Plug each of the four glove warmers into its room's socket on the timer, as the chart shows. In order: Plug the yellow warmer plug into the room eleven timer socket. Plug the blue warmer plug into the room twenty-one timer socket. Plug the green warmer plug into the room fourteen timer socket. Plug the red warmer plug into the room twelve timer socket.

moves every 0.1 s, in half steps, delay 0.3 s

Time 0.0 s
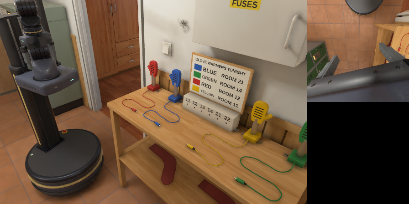C531 R380586477500600500551500586110e341508550

hold
B501499501
B502496503
B504491507
R499500499 B506487510
B509483514
B511478517
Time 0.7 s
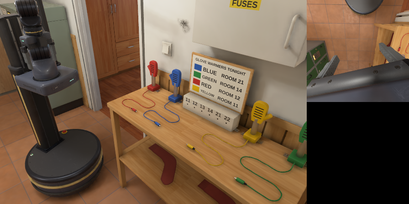C531 R380586476500600500550500587110e341508548

B513474520
B515470523
B517467526
B519463530
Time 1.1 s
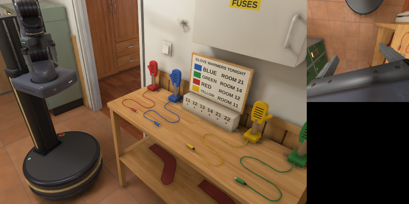C531 R385586469500600500545500589110e342508539

B521459533
B523456535
B525453538
B527450540
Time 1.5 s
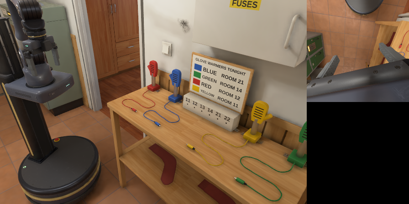C531 R393586457500600500537500593110e344508524

B529447542
B530445544
B531442546
B532440548
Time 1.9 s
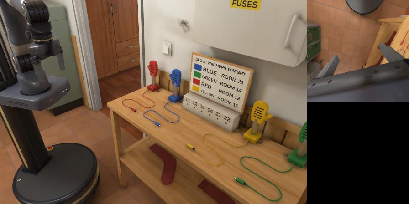C531 R406586442500600500526500597110e349508503

B533439549
B534438551
B534436551
B535435552
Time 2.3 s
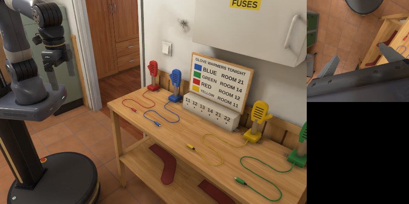C531 R424586427500600500512500599110e359508479

B536434553
B536434553
B536434553
B536434553
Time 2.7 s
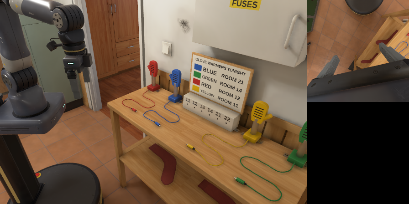C531 R445586413500600500496500600110e373508454

B536434553
B536435553
B535436552
B534437551
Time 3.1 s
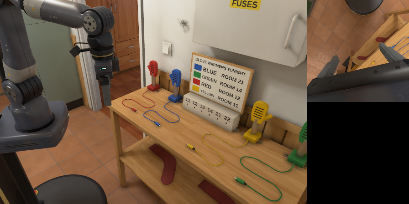C531 R470586403500600500480500598110e392508432

B533439549
B533440548
B531443546
B529445544
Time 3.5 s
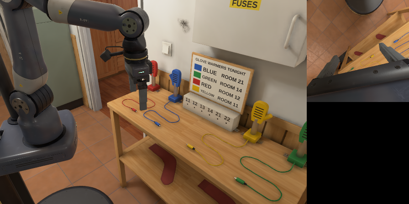C531 R497586396500600500464500593110e413508414

B528447542
B527450540
B525452538
B523455535
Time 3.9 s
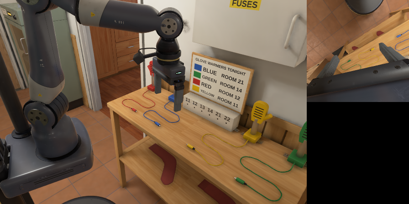C531 R518586395500600500452500588110e433508400

B522458533
B520462531
B517467527
B515470524
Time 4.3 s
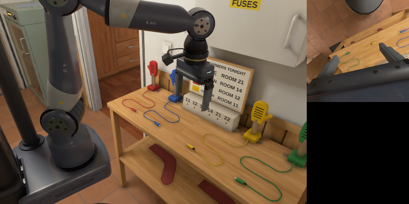C531 R534586395500600500444500583110e451508392

B513474520
B512478518
B509482514
B507486511
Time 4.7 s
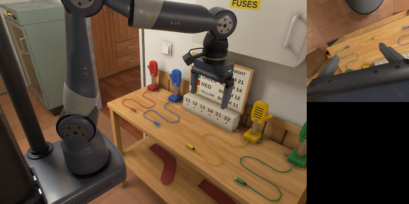C531 R546586396500600500438500578110e463508387

B504491507
B502495504
hold
hold
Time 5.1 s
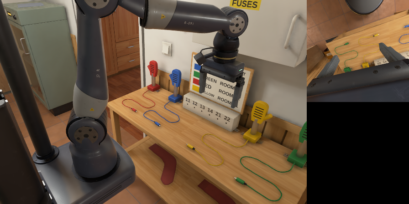C531 R552586398500600500435500576110e469508385

hold
R496518507500498500460
R497540516500490500460
R494570526500470500460
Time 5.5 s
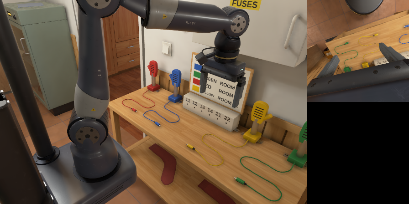C531 R552586398500600500435500576110e470508385

R491592536500450500460
R489602539500436500460
R490604542500430500460
R490604542502426501463
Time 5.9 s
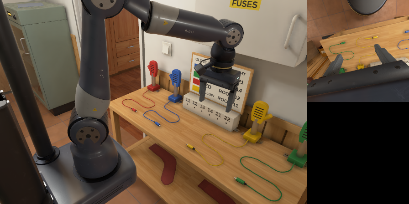C531 R550600403500600500421500561078e474509387

R491604540502426501500
R489604539501426498500
R489604541501426498500
R490602542500426500500
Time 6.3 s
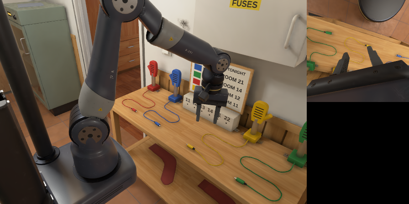C531 R548623412499600500401499511042e484513392

R490602542500428500500
R489596550503434499500
R485588557503442499500
R488560552501464498500
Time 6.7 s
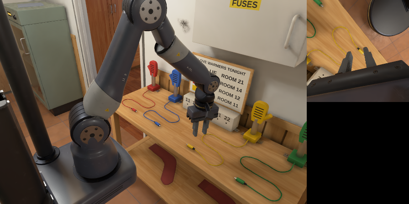C531 R546649423500600499413499451032e497521401

R489534539500484500500
R494514521
hold
hold
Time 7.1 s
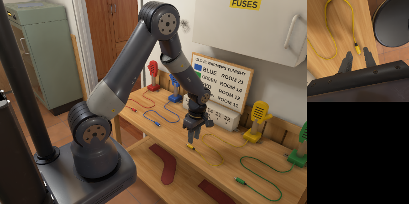C531 R544660432500600499426499432032e504529411

hold
hold
hold
R499498497
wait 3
R500508500
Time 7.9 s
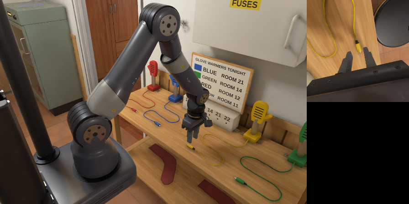C531 R543661433500600500426500432032e504530411

R498522499
R498540499
R496552500
R497546501
R498530499
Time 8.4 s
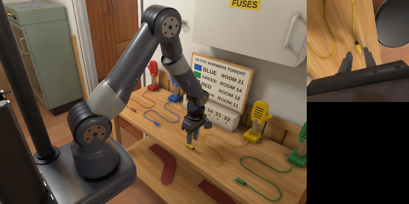C531 R543666433500600500426499432032e507533413

R498514499
hold
hold
R499498497501500498468
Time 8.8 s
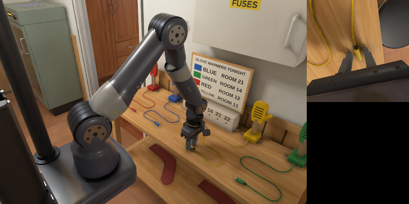C531 R543673433500600500426499432032e511538415

hold
hold
hold
hold
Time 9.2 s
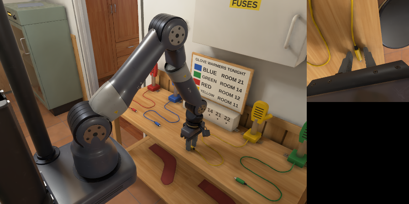C531 R543673433500600500426500432022e511538415

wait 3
R498480499
R498460504500502500500
R494440521500514500500
R490432547499528502500
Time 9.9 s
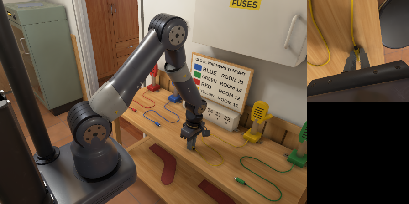C531 R543673433500600500426500432013e510536415

R484452573500546500500
R481480593500562500500
R479496601500570500500
R478500603502570501500
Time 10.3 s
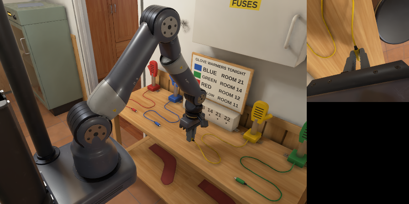C531 R542660440500600500417500444013e502530416

R479500601502570501500
R479502601502570501500
R479502601501570498500
R479500601501570498500
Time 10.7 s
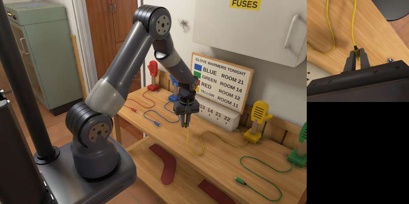C531 R537659462500600500400500492013e498534428

R484502601502570501500
R492506601502568501500
R515514597500558500500
R534520586500542500500
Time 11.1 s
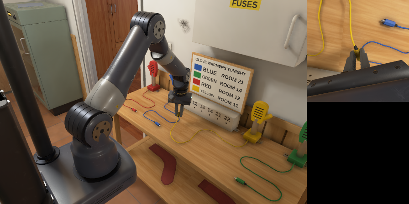C531 R532660485500600499410501543013e495542439

R539520562503522499500
R531514536503508499500
R518506513
hold
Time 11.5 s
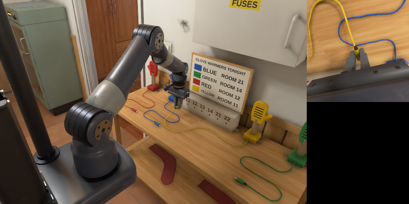C531 R536664505499600499432500573013e498557449

hold
hold
hold
R504498496
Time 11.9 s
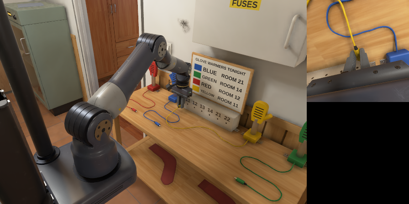C531 R539665508500600500433500574013e499560450

R509496495
R512496495
R511498496
R512498495
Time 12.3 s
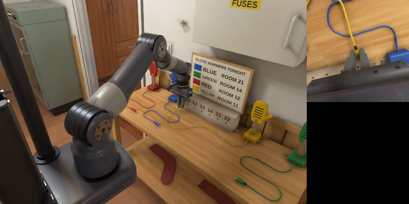C531 R540665508500600500433500574013e499560450

R512498495
R511498496
R509498500
R507498504
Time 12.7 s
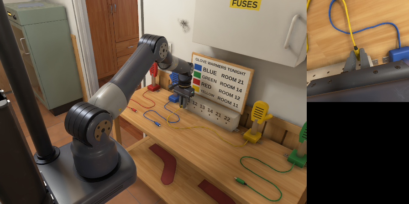C531 R543665507500600500433500574013e500561449

R506498505
R506498505
R507498504
R508496506
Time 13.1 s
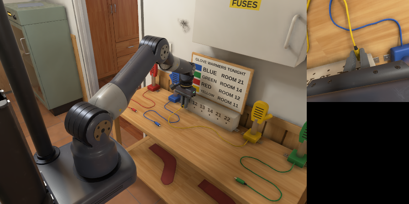C531 R545665508500600500433500574013e501562449

R507496508
R509496509
R511496510
R513496511
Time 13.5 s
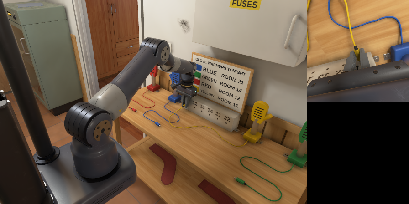C531 R546665509499600499433500574013e502565450

hold
R506496505
R500496500
R496496498
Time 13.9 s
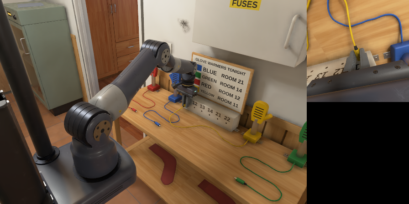C531 R547665510499600499433500574013e502566450

R496496496
hold
hold
R499498497500500500500
